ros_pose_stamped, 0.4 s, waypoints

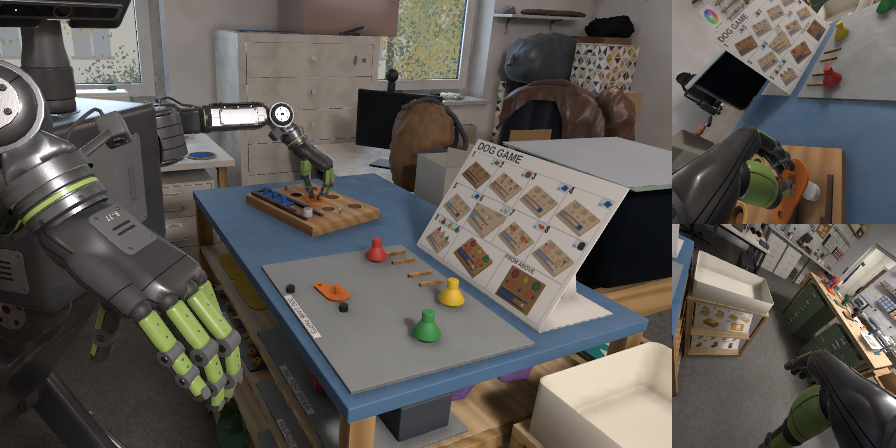R 374 -316 258, 0 0 -100, 100 0 0, 96, tips 15 -12 123, 21 106 124, 4 106 125, -13 107 122, -28 104 102. L 222 654 90, 0 -1 -100, -100 -6 0, 6, tips 15 -35 124, 24 -57 125, 6 -56 125, -10 -42 57, -22 -42 52. Base. Camera 594 -638 526, -22 91 -36, 97 25 4
right_pose: {position: {x: 0.3745, y: -0.3164, z: 0.2581}, orientation: {x: -0.707, y: -0.707, z: 0.000, w: 0.000}}
right_gripper: {position: 0.0960}
right_thumb: {thumb_x: 0.0149, thumb_y: -0.0120, thumb_z: 0.1231}
right_index: {index_x: 0.0211, index_y: 0.1056, index_z: 0.1242}
right_middle: {middle_x: 0.0040, middle_y: 0.1063, middle_z: 0.1253}
right_ring: {ring_x: -0.0125, ring_y: 0.1067, ring_z: 0.1216}
right_little: {little_x: -0.0281, little_y: 0.1044, little_z: 0.1022}
left_pose: {position: {x: 0.2217, y: 0.6543, z: 0.0896}, orientation: {x: 0.728, y: -0.685, z: 0.005, w: 0.003}}
left_gripper: {position: 0.0059}
left_thumb: {thumb_x: 0.0151, thumb_y: -0.0354, thumb_z: 0.1243}
left_index: {index_x: 0.0237, index_y: -0.0568, index_z: 0.1249}
left_middle: {middle_x: 0.0059, middle_y: -0.0558, middle_z: 0.1254}
left_ring: {ring_x: -0.0100, ring_y: -0.0423, ring_z: 0.0574}
left_little: {little_x: -0.0221, little_y: -0.0419, little_z: 0.0521}
base: {forward: 0.0000, left: 0.0000, turn_left: 0.000}

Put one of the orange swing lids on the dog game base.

right_pose: {position: {x: 0.3744, y: -0.3161, z: 0.2585}, orientation: {x: -0.707, y: -0.707, z: 0.000, w: 0.001}}
left_pose: {position: {x: 0.1373, y: 0.7695, z: 0.0897}, orientation: {x: 0.786, y: -0.619, z: 0.003, w: 0.002}}
left_gripper: {position: 0.0000}
left_thumb: {thumb_x: 0.0151, thumb_y: -0.0426, thumb_z: 0.1223}
left_index: {index_x: 0.0230, index_y: -0.0534, index_z: 0.1236}
left_middle: {middle_x: 0.0059, middle_y: -0.0509, middle_z: 0.1234}
left_ring: {ring_x: -0.0101, ring_y: -0.0423, ring_z: 0.0574}
left_little: {little_x: -0.0218, little_y: -0.0419, little_z: 0.0521}
base: {forward: 0.0000, left: 0.0001, turn_left: 0.000}
